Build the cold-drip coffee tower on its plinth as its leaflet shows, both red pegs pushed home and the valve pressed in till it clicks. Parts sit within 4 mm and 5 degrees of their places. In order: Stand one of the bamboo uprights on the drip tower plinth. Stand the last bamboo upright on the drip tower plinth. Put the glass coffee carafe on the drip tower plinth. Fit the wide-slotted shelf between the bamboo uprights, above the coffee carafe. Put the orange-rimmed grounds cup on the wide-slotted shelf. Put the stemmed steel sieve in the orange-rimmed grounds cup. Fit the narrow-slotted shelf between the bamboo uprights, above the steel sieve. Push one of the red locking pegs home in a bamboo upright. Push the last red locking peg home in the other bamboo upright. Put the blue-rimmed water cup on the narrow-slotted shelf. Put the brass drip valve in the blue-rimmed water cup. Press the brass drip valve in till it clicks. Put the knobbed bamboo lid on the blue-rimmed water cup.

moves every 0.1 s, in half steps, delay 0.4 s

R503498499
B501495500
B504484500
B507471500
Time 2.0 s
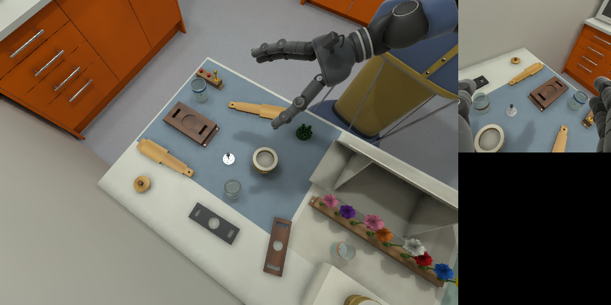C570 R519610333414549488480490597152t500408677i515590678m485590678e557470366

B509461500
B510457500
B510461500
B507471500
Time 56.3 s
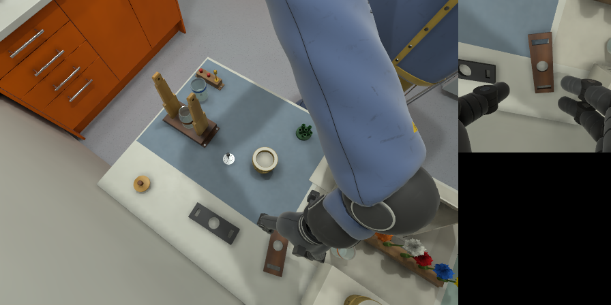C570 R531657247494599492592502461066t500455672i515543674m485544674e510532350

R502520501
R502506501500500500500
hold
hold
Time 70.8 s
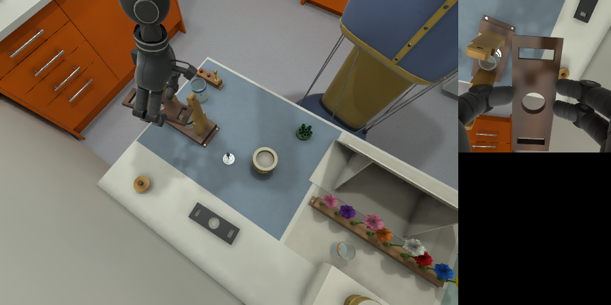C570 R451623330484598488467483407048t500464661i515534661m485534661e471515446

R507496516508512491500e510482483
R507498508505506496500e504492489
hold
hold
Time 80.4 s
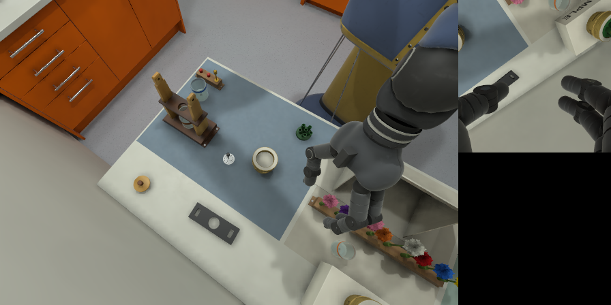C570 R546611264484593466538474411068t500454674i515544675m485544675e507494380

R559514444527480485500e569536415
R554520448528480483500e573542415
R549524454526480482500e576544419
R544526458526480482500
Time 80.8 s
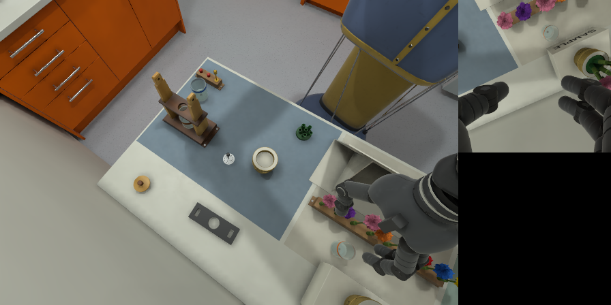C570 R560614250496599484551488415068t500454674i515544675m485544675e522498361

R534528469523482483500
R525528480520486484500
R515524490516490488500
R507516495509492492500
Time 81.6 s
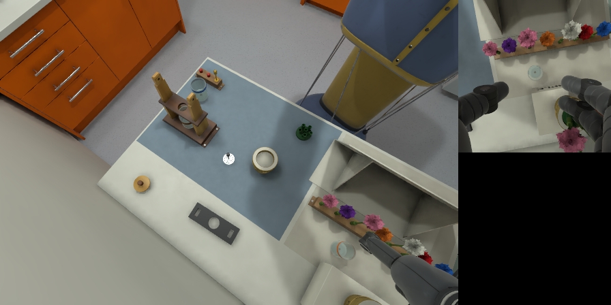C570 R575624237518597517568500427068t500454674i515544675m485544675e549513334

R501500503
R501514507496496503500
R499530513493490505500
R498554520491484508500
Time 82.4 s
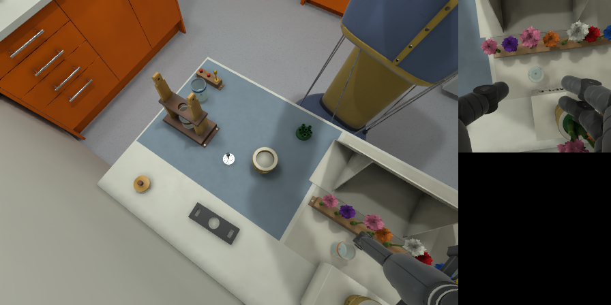C570 R574631239514598515573500432068t500454674i515544675m485544675e546515335

R514586487
R510564490e497562477
R505540496e488556484
R503518499e488536493
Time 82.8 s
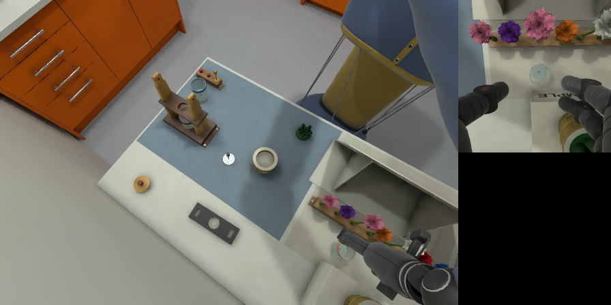C570 R575652239509599512578500438068t500454674i515544675m485544675e543524332

R502504501
hold
hold
hold
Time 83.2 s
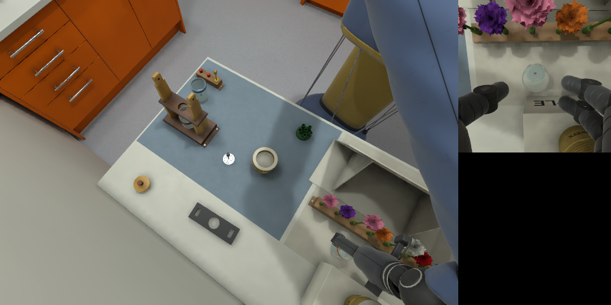C570 R576662237509599511578500438068t500454674i515544675m485544675e542534329

hold
R498498503
hold
hold
hold
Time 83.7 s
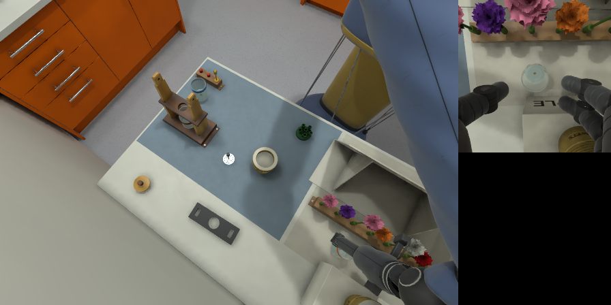C570 R577662237509599511578500438068t500454674i515544675m485544675e542534329

R503510504
R503526504
R504542505
R504548505
R504546505e492546491
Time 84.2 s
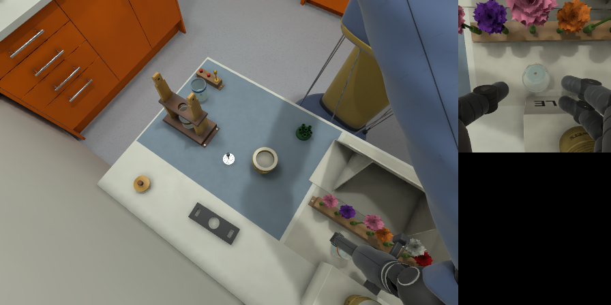C570 R576662238509599511578500438068t500454674i515544675m485544675e541534329

R503540504e485552494
R501530503e490544494
R503520504t500502498i500499498m500499498
R503512504t500504499i500497500m500497500
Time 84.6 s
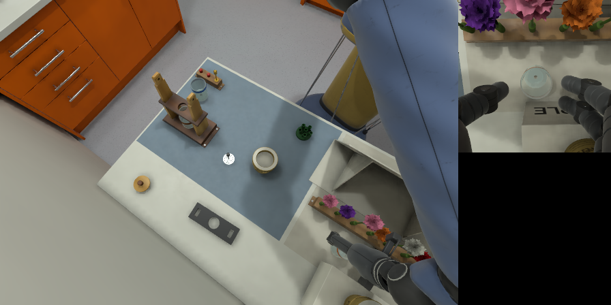C570 R577671238509599511578500438068t500454674i515544675m485544675e540541327

R503508504t500502496i500497495m500497495
R501506503t500503496i500500499m500500499
R502506501t500503499i500498499m500498499
R502506501t500500498i500498495m500498495
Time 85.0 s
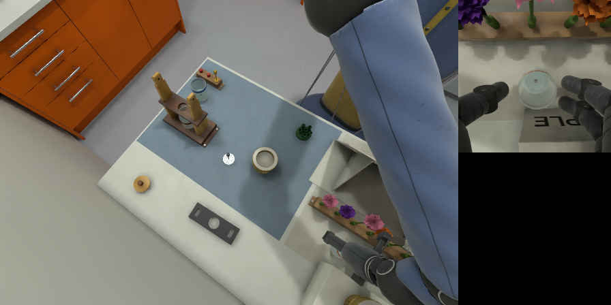C570 R577678239509599511578500438066t500455673i515544674m485544675e538547326

R501506503t500503494i500496493m500496493
R501506503i500497492m500497492
R501506503t500503494i500497493m500497493
Ri500496494m500496494
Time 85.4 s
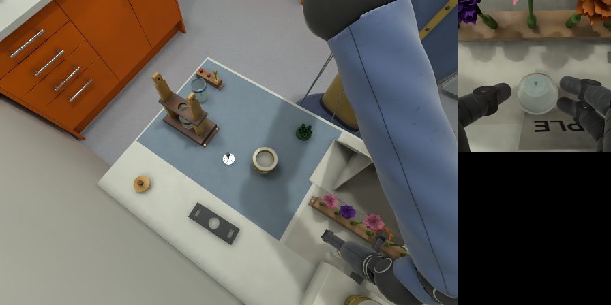C570 R578680239509599511578500438060t500459670i515542673m485542673e538549326

Rt500501497i500495496m500495496
Rt500501497i500495498m500496498
Rt500503497m500496499
Ri500495500m500495500
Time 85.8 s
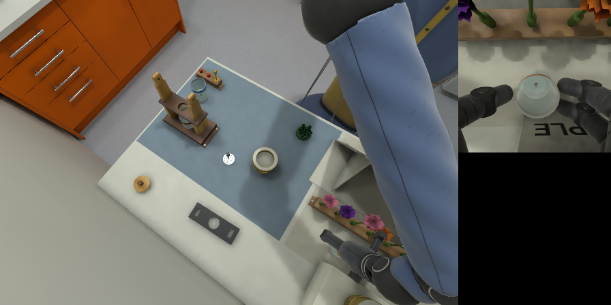C570 R577682239508599511578500438051t500462663i515536663m485536663e538550326

Rt500504500i500499500m500495500
Rt500499502m500495500
Rm500499500
Rt500502499i500496498m500498499
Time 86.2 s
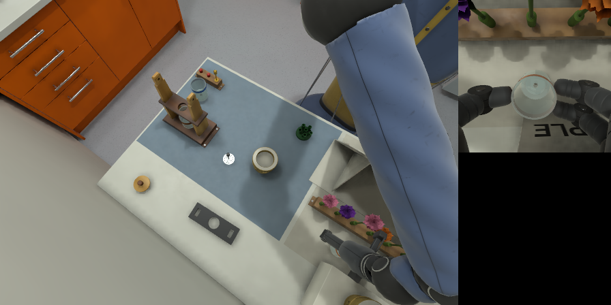C570 R577682239508599511578500438045t500464659i515532660m485531660e538550326

R502496501t500507497i500493498m500496498
R502490501t500510495i500492497m500494497
R502480501t500509497
R501470503t500508497
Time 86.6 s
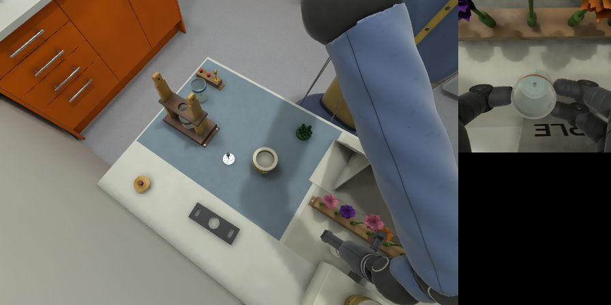C570 R577681239508599511578500438044t500463660i515531661m485528660e538550326

R501464503t500508497m500494498
R501464503
R501470503
R501482503
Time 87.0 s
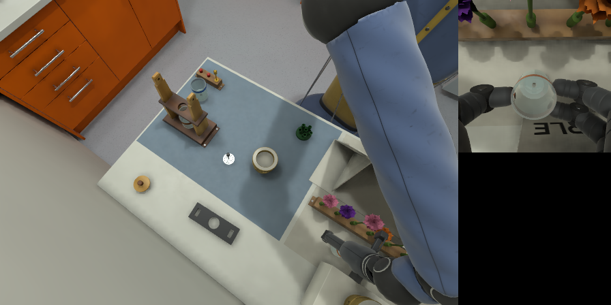C570 R578679239509599511578500438040t500466659i515530660m485527660e538548326

hold
hold
R501478503
R497456505498502503500e500470509
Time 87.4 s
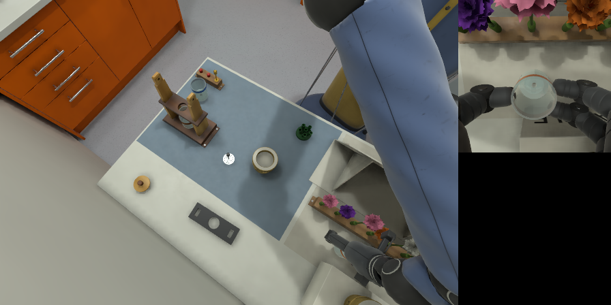C570 R577673239508599511578500438040t500466659i515530660m485527660e538544327

R493430508494502506500e495448518
R493412512493502508500e491436525
R487396515492504509500e490426531
R483390518491506511500e488422537
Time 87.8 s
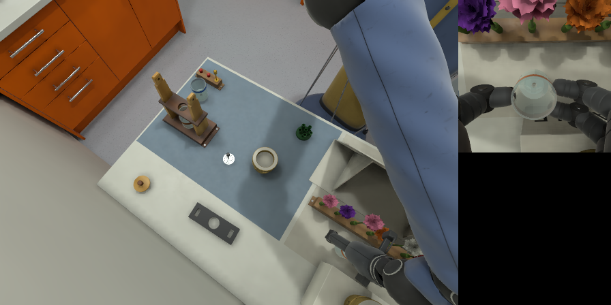C570 R577670239508599511578500438040t500466659i515530660m485527660e537541328

R481390521490506513500e489422540
R477390524489506515500e489422544
R473392528487506515500e489422549
R466396531486508517500e488422553
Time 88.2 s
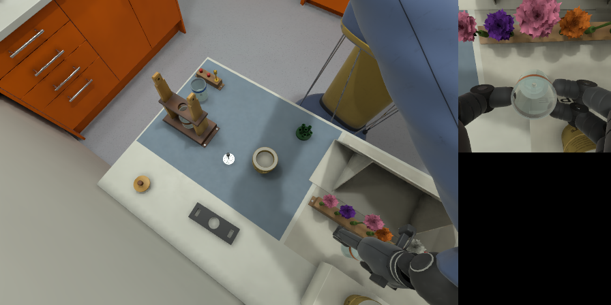C570 R575652241502600505576502436040t500466659i515530660m485527660e535525335

R464400535486510517500e490424554
R461402537485510519500
R455406543484510521500
R450412548484510521500
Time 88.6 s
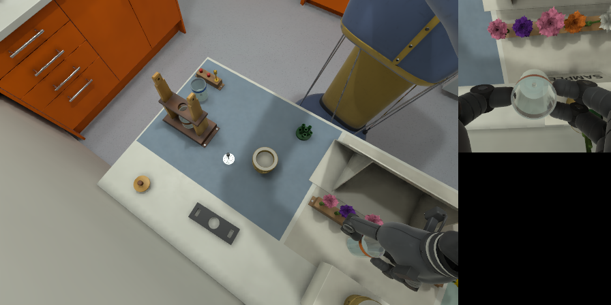C570 R569629246491600496573503432040t500466658i515530660m485527660e532508346

R446418552482512520500e487436568
R442422554482514520500e488438571
R439428560482514520500e484446574
R436436560480514519500e486450575
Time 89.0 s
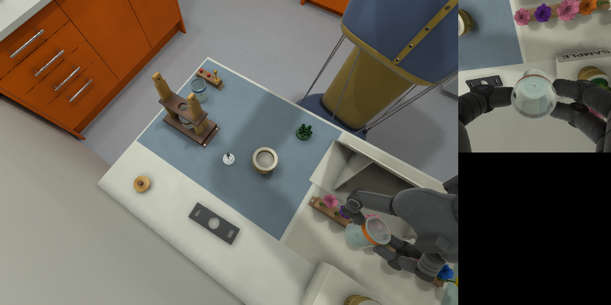C570 R559609254477596485567505426040t500466658i515530660m485527660e529492360

R431444562480516519500e504434583
R429448565482518515500e504438583
R427454569481518513500e505442585
R424462570482518508500e503448589
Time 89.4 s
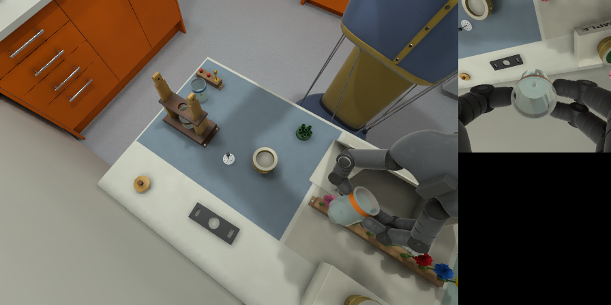C570 R546594266462589475560503420040t500466658i515530660m485527660e526480377

R423468571483518506500e487466584
R423474571485518503500e463488582
R419482571487518499500e447502582
R419486571487520495500e440508586
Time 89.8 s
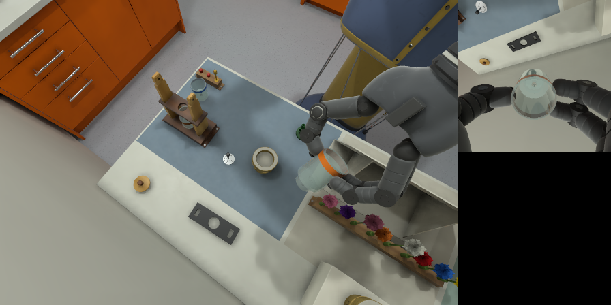C570 R530584280450580468549496413040t500466658i515530660m485527660e527466396

R419492574487520490500e436516590
R419498574489520487500e433524595
R419502574491522483500e430534596
R420508572492522482500e430542596
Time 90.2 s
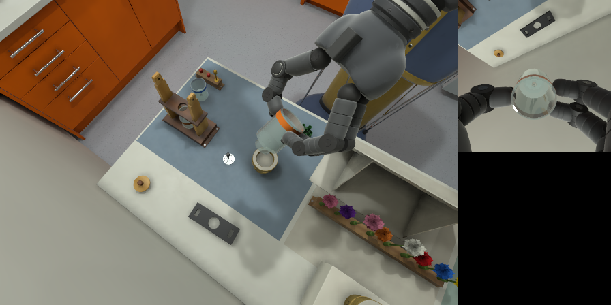C570 R513579295445576465538486408040t500466658i515530660m485527660e518465415

R421516570494522478500e430550596
R421524570496524475500
R423528567498524471500e422576589
R428532563499524469500e432576581
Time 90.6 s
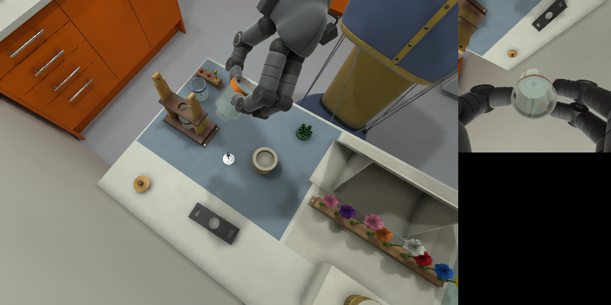C570 R495580311448579467521475406040t500466658i515530660m485527660e504471435

R432542560501524470500e445568570
R436546556502524471500e455560555
R443554553505522471500e459558544
R445560549506522469500e460560535
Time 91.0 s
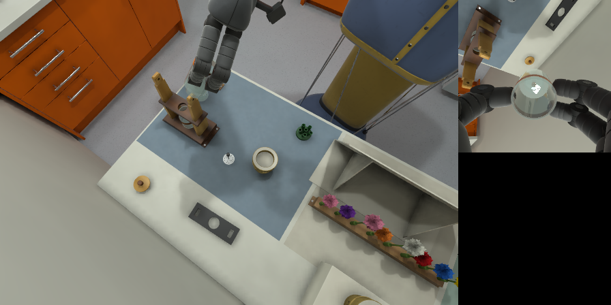C570 R479586327460587472500469405040t500466658i515530660m485527660e490485454

R448570544508524470500e461562524
R451578541508524470500e463562513
R457588535509522473500e464562503
R463594532509520475500e464560494
